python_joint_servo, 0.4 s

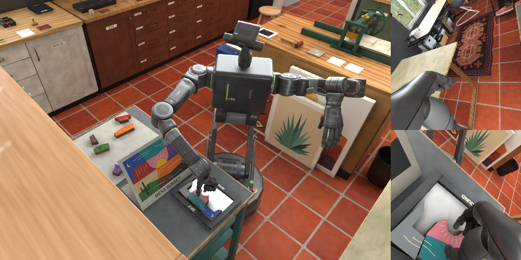R joints 92 25 -103 73 109 -78 -102, 515 -131 773, 26 -18 -95, -78 54 -31, 19, tips 15 23 124, 15 71 126, 6 43 74, -10 40 66, -22 39 59. L joints 111 97 -70 135 91 -87 39, 330 364 1041, 0 0 -100, -100 0 0, 96, tips 15 12 123, 21 -106 124, 4 -106 125, -13 -107 122, -28 -104 102. Torso joints 224. Base. Camera 1310 -62 1913, -73 -10 -68, -15 99 1
right.servo_j([1.600, 0.441, -1.798, 1.274, 1.911, -1.356, -1.782])
right.gripper.move(0.019)
right.move_thumb(0.015, 0.023, 0.124)
right.move_index(0.015, 0.071, 0.126)
right.move_middle(0.006, 0.043, 0.074)
right.move_ring(-0.010, 0.040, 0.066)
right.move_little(-0.022, 0.039, 0.059)
left.servo_j([1.935, 1.694, -1.214, 2.361, 1.583, -1.522, 0.675])
left.gripper.move(0.096)
left.move_thumb(0.015, 0.012, 0.123)
left.move_index(0.021, -0.106, 0.124)
left.move_middle(0.004, -0.106, 0.125)
left.move_ring(-0.013, -0.107, 0.122)
left.move_little(-0.028, -0.104, 0.102)
torso.move(0.224)
base.move(0.000, 0.000, 0.000)

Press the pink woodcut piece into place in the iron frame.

right.servo_j([1.602, 0.435, -1.826, 1.306, 1.828, -1.302, -1.731])
right.move_little(-0.021, 0.040, 0.058)
